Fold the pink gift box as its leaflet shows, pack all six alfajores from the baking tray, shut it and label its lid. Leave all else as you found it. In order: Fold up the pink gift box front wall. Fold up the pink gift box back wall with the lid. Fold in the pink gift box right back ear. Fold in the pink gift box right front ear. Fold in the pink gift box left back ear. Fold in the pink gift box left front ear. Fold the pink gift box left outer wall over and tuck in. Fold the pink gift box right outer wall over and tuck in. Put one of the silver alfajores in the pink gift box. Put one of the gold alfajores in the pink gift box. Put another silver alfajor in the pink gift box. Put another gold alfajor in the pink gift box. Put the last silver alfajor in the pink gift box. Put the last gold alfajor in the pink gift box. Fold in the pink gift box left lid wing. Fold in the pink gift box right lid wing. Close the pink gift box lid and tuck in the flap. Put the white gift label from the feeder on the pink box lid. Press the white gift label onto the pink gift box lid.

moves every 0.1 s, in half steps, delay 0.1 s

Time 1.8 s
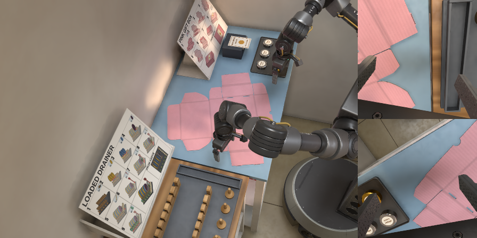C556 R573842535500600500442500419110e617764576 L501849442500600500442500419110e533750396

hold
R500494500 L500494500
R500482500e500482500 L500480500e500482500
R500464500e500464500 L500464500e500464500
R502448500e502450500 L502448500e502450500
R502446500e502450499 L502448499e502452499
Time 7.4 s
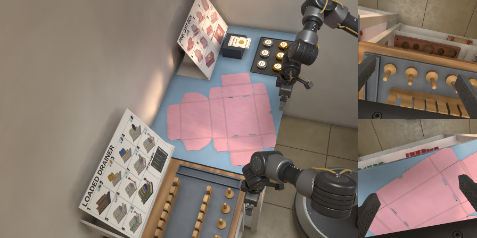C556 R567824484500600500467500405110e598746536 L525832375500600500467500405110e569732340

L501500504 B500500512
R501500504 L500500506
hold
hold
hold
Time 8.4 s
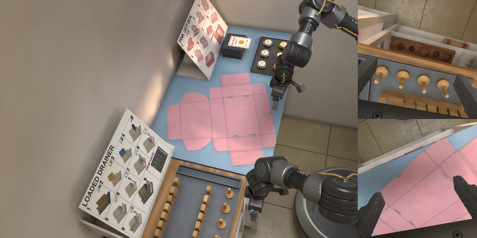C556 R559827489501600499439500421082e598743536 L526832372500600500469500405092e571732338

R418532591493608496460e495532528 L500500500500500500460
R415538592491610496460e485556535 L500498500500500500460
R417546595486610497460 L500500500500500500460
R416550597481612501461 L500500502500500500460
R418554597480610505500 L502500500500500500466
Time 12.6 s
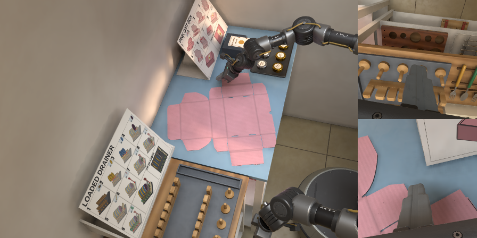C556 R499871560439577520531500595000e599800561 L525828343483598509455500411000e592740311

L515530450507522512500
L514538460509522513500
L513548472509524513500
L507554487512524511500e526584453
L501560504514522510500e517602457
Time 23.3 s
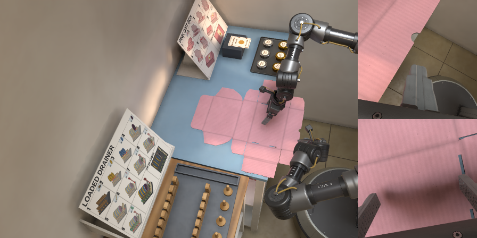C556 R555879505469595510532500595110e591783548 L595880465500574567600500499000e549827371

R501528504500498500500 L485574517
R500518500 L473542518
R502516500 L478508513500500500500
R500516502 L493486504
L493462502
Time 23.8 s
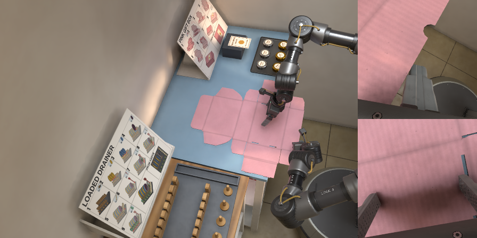C556 R555882505468594510532500595110e591787549 L591889468500574567600500499000e554836367

L489450503
L479442509
L470446513
R502516500 L458448518
L451456523
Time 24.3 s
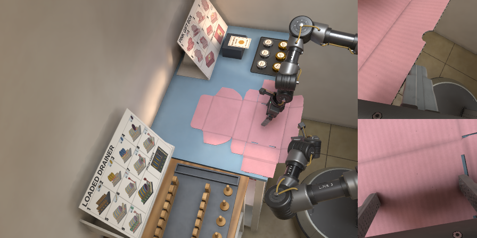C556 R554882505468594511532500595110e591787549 L587876468501575566600500499000e546821372

L443464523
L439474520e489462493
L435482521e491468494
L433488522e493476494
L435500523e497490495
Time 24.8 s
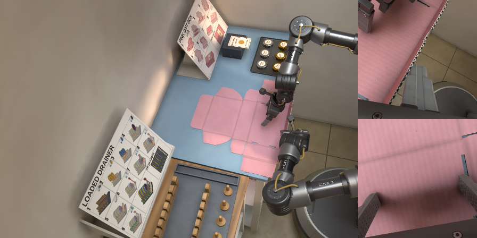C556 R554882505468594511532500595110e591787549 L574869473501574567600500498000e543812371

L437510521e501502496
L448522518e503512497
L455528516e504516499
L468526511
L476520506
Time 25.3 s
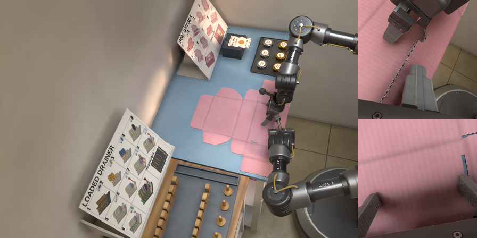C556 R554882505468594511532500595110e591787549 L563873476502574567600499498000e544813371

L482514506
L487510503
L503492497
L521476491
L541472484
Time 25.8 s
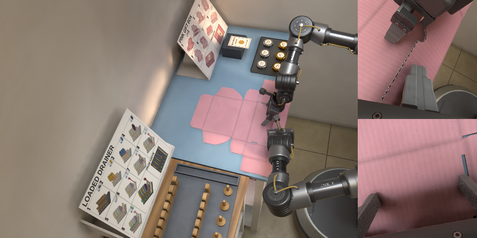C556 R554882505468594511532500595110e591787549 L564872476501574567600500499000e544814370

R502512500499498498500 L556478481
R504494501499492498500 L563498479
R504474499498484500474 L559506478
R504468499496462507500 L542474463
R510476494495438511500 L517434447500498500540e487432470
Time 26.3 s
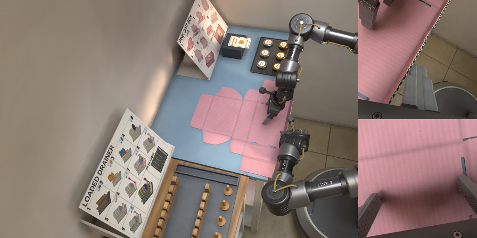C556 R555879505467594507524501597099e592785550 L577869471501574567600500499000e544813371

R514486495493424513500 L467430442500488498540e491426436
R512492495493422513500 L418454451502478492540e508454409
R510498494493422513500 L382480462505470489540e518482402
R510500492493422513500 L365494472508466485527
R514498493492422515500 L360512492510460476500
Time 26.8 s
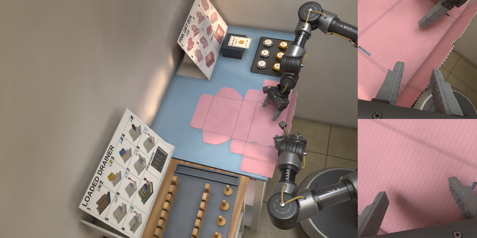C556 R558877504463590475453505588084e608788572 L558857458492572568598493519050e546801351

R516498496492422515500e544508540 L363522511515458467500
R517500498493422513500 L366530524517456463500
R519500499493424513500 L363534528520454462500
R526504494493436511500 L363534530520454462500e501538527
R535510492496454507500 L365536528520456462500e498534541
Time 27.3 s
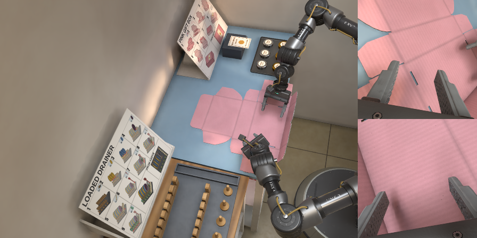C556 R563877503478584450409501541084e616789578 L523864462487565575576459549050e548811350

R526508494497476503500 L365534528520456462500e495532552
L372536526519456464500
R500500500500498500500 L389530522516462467500
L413524517513470474500
R500498500500500500500 L450514510508482485500
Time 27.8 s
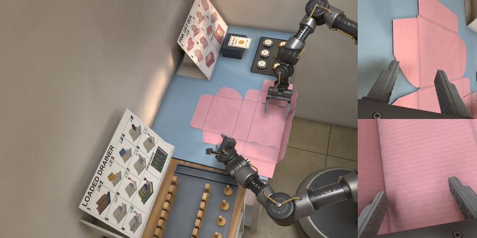C556 R566878502483583447405500531084e616790579 L492872467479558579540432561050e546818365

L484506506
hold
hold
L500500500
R500508500
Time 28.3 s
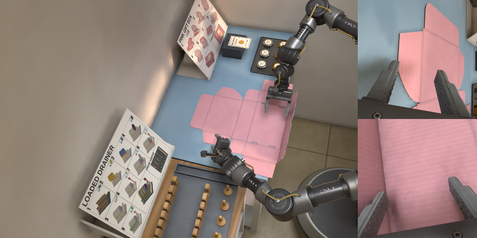C556 R566877502482583447405500531084e616790579 L490873468478557579537430561050e546819367

R498520500500502500500
R498526500500504500500
R498520500
R500516500
R500514500
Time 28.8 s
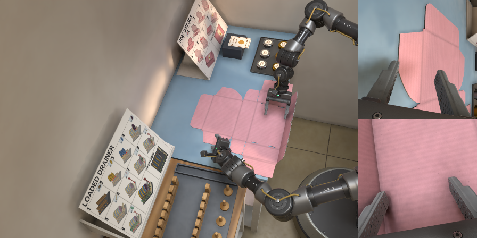C556 R566882502482583447406500533084e616793578 L490873468478557579537430561050e546819367

R500514500504500507500 L499504504
R500510500511500521500 L495514511500502500500
R502508500512500526500 L494518517
L497514520
R498512500502500507500 L503508521
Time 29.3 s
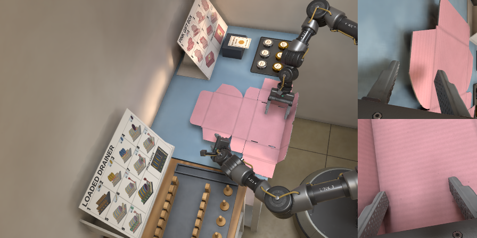C556 R566881502471582451406487532084e618794580 L490875470479557579538430560050e546820369

R500514500 L512504534
L513488538500500500474
L506464533500498498500
L500460518500498498460
L501476511500500498464
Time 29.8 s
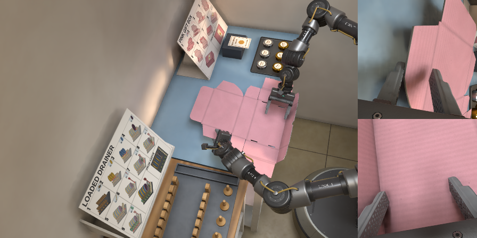C556 R566881502471582450406486532084e619794581 L491871477478557579537430561028e545819374

hold
hold
hold
hold
R498518501500500494500 L500494494505506505500
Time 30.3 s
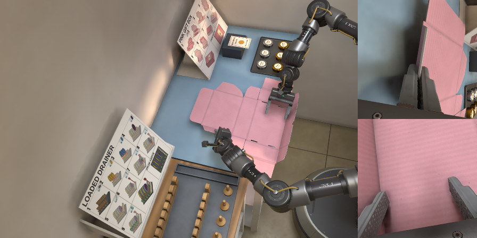C556 R566881502471582450406486532084e619794581 L492869478479557580536429560003e545818374

R498522501495500478500 L507478489516516512500
R498522501494500474500 L510474486517520513500
R500520500 L503482488
hold
hold
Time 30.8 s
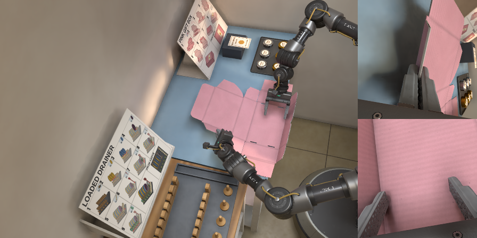C556 R565881501481582447405499532084e616794579 L494866476482548586545426550002e546820369

hold
L509478488514514512500
L526456480524524527500
L548440473522530545500
R503518503501502494500 L565432471513530557500
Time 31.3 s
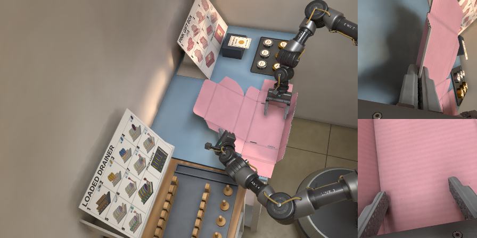C556 R565881501480582447405498532084e616794579 L498860474485537592559429538003e547821364

L587436464501530568500
L605444458495530577500
L612464456490530580500
L603484458490530574500
L580500468492524558500
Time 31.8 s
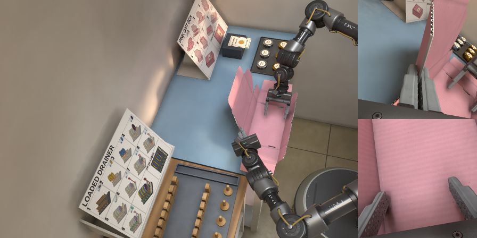C556 R565881501481582446405499532084e616794579 L522847465485530594596482521003e553817343

L548506481493516535500
L499502504496504499500e495490503
L455498522500492465500e483490529
L416500539505482437500e474496553
L396508546511476424500e475512568
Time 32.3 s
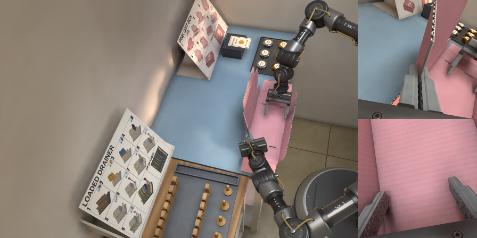C556 R565881501481582446405499532084e616794579 L525848464488533594598487517002e554815339

L399518543512474429500e480524571
L413528534509476438500e485528566
L441524522508482459500e493522546
L464518514506488477527
L480508505503492488500
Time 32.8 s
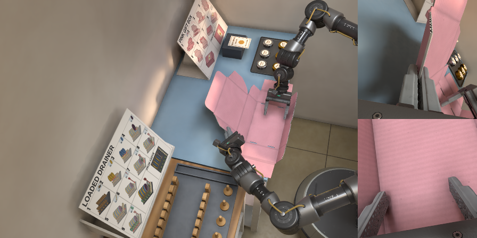C556 R565882502480582447406499534084e616794579 L505854472490532594575440528002e549819355

hold
hold
L500504502
hold
R506514501
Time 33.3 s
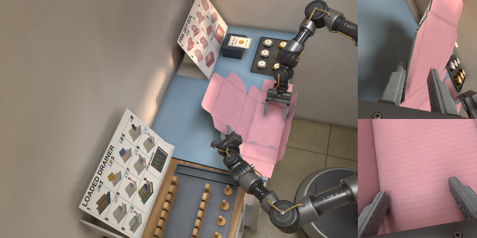C556 R565882502481582447406500533084e616794579 L503854472488531594572437530030e549820356

R506500501
R505484505502498499526
R507476520500498500500
R510476542495498503500
R518488577489500503500e565494543
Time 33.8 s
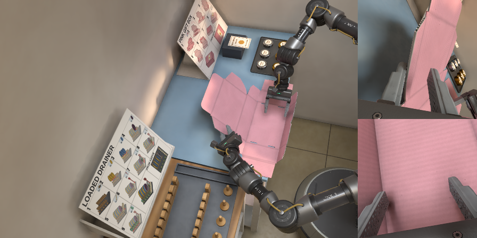C556 R566879504482582447405500533091e618792580 L503855472488531594572437530030e549820356

R525496607484500504500e588500551
R529502625484500506500e595500549
R529502623484500508500
R525500605486500507500
R519500579489500503500
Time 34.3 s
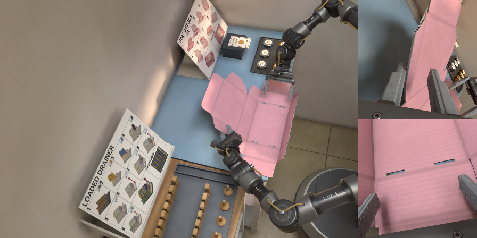C556 R573878534477573435405499533110e641792593 L503854472488531594572437530030e549820356

R512502544
R502502515498500500500
hold
hold
hold
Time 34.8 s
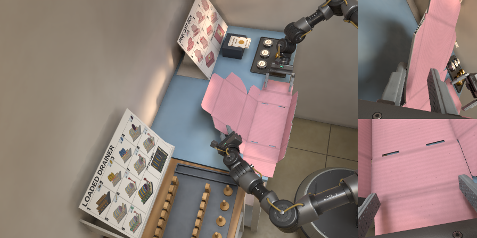C556 R574878540477571433405500533110e644792594 L503855472488531594572437530030e549820356

hold
R505510503
R509518506
R507520506
R501516502
R500516498
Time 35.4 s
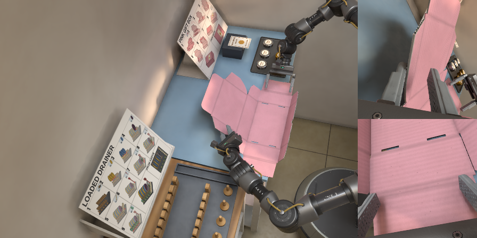C556 R575880541477571433405500533110e644793594 L503855472488531594572437530030e549820356

R500514498 L500500498500500500470
R500514498500500500500
hold
hold
hold
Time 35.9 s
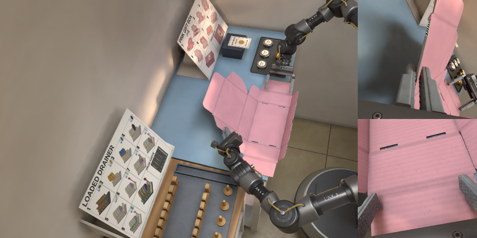C556 R575881541477570433405500532110e644794594 L503854472488531594572437530003e549820356

R500514498
hold
L498500501e494488500
Le490472498
Le488464499
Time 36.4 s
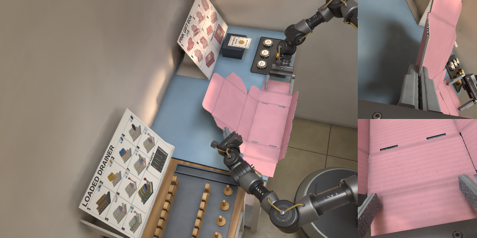C556 R574881541477570432405500532110e644795594 L503854472489531594572437529002e548818356

Le487460503
Le489462503
L502498499499500504500e492466498
L528484488497506522500
L560470476496512542500
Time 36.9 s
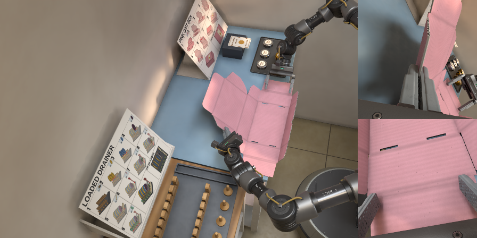C556 R574881541477570432405500532110e644795594 L504854472488530594573439529002e546809355

L592468463491522562500
L607476459488528573500
L614492458487532583500
L614514456486534589500
L610536457484536597500e524506454
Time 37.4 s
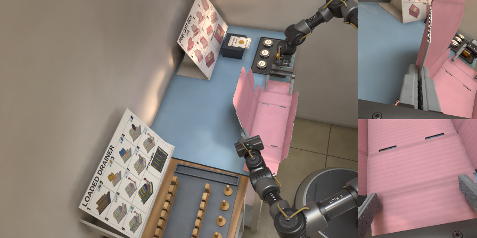C556 R574881541477570432405500532110e644795594 L525847463486529595597487519003e550804341

L598550463485536599500e521516466
L580560470484534595500e517526480
L561558480485530585500e513528489
L540550489486522563500e501512504
L523538498490514541500e476474531
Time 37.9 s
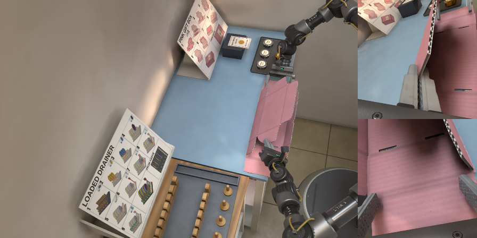C556 R575881540477570432405500532110e644795594 L550858453487529595571569488002e556810331

L499516504494502509500e471460534
R501514504 L481494512498492477500
L457472522502482441500
L438454532505474415500
L416452541495480404500e478444530
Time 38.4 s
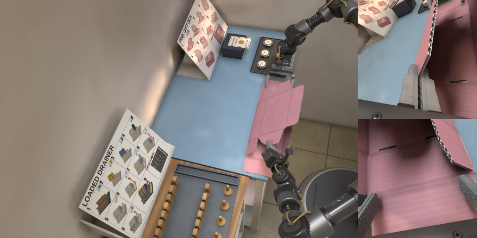C556 R575881541477570432405500532110e644795594 L546856455487531594582557493002e552801336

L402458544484496407532e471436549
L424472532485504435500
L465490516493502469500
hold
hold
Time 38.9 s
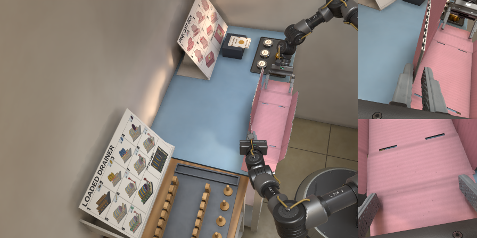C556 R574881541477570432405500532110e644795594 L531849461503541591600505494020e547791344

hold
L497498503
L500478516496508501500
L502452533491518502500
L506434559489528501500
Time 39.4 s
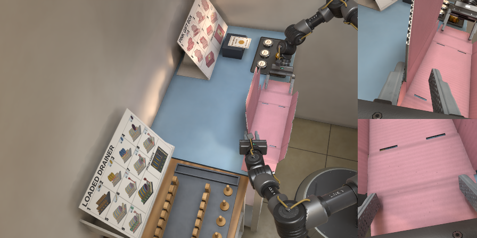C556 R574881541477570432405500532110e644795594 L531845463506542591599505491034e546787347

L509432581488532499500
L511444587489528495500
L510462583489522493466
L507480555
L502492525498504500500
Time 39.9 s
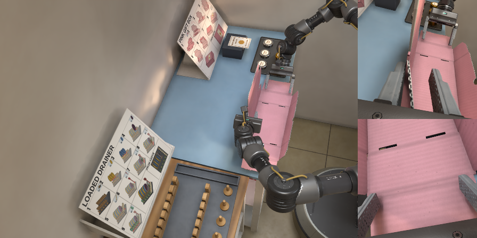C556 R574881541477570432405500532110e644795594 L533832480526549583595501470034e542778365

hold
L498502500500500500500
hold
hold
hold
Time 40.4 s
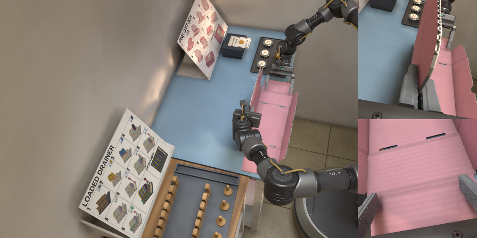C556 R574881541477570432405500532110e644795594 L533831483527550582595501468002e541777369

L498506500
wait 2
R495492505502500499460
R483472512502500500460e492476500
R445470532498500501460
R411484550496502501460
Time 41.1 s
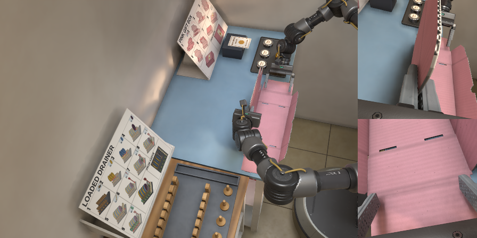C556 R573879542477570433405500532108e644793594 L533831483527550582595501468002e541777369

R387498548496500501460
R382504528498500501460
R403504486500500502460
R440502450500500500460
R506498452502504500465
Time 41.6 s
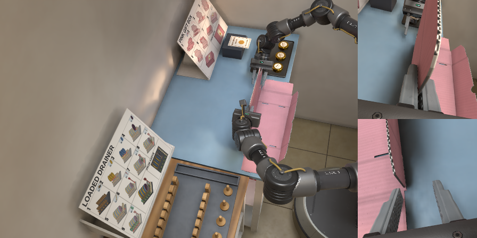C556 R548878549477568430405500532036e623796583 L533831483528550582595501468002e541777369

R562498468502510500500
R586498462500530500500
R575496438500548502500
R545496429500558502500
R513494433500558500500 L498506500
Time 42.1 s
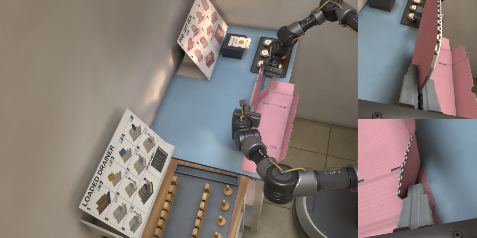C556 R559877536464569437413500550000e639797592 L533831483529550582594500467002e541777369

R495496439498556500500e506520500
R488498439498556500500e482520491
R466500438498552500500e444524476
R441502438500546500500e413526460
R439502454500530500500e421516462
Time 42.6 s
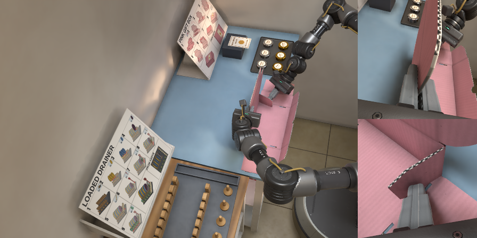C556 R557876519436568464451500587000e635804589 L533831483528550582595501467002e541777369

R457502475
hold
R503500503500498502500
R537498524500488502500
R561500544500476500500
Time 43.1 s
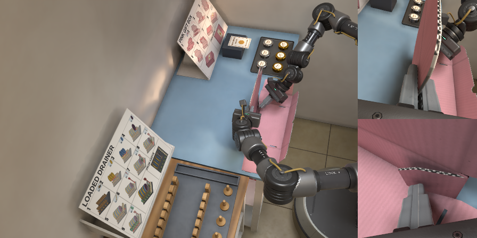C556 R551877514433568469458500591000e632805587 L533831483527550582595501468002e541777369

R554500557500462500500
R530502555500452500500
R513502555500446500500
R508502551500450498500
R505500536500468500500
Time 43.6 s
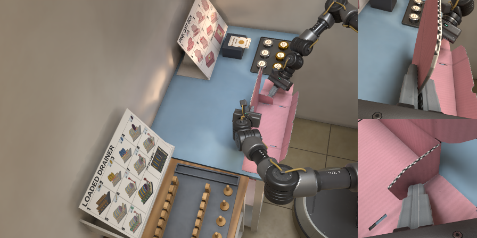C556 R560877527447568450431500572000e644801593 L533831483527550582595501468002e541777369

hold
hold
hold
hold
hold
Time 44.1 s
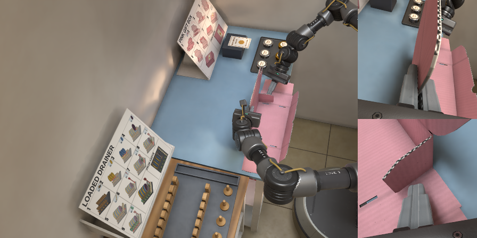C556 R561877531454568443422500562000e644799593 L533831483527550582595501468002e541777369

hold
R499500498
hold
R498500500
hold
R498500500
hold
R516500502500498500500
R547500510500496500500e536490511
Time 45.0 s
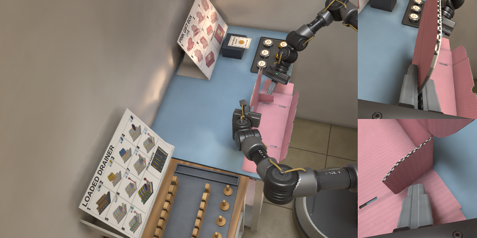C556 R561877531454568443422500562000e644799593 L533831483527550582595501468002e541777369

R579502516500492500500e564488518
R600502519500490500500e581486520
R610504521500490498500
R614500522500490498500
R610508505498492500500
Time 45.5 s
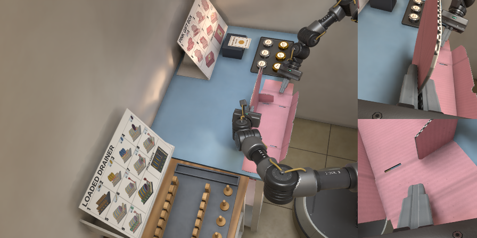C556 R583877536458568440418500557000e665796598 L533831483527550582595501468002e541777369

R600522478
R570526450500500500500
R524516430500502500500
R480500448500500498500
R450482496500496498500
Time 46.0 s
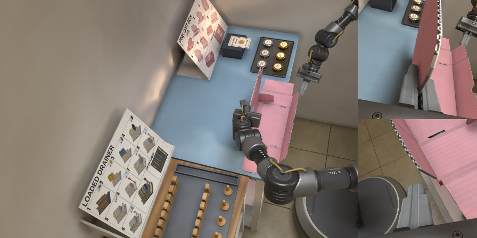C556 R601881528459568439417499555000e673798598 L533831483527550582595501468002e541777369

R426468523500490500500e443480498
R407462508500482500500e415478493
R404466470500478500500e390484485
R418476432500476500500e380492476
R447490408500474500500
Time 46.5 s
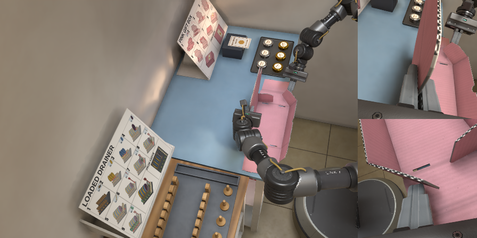C556 R581873524468568434410500544000e649795595 L533831483527550583595501469002e541777369

R482506401500474500500
R507514415500478500500
R518516443500484500500
R513510472
R504504493
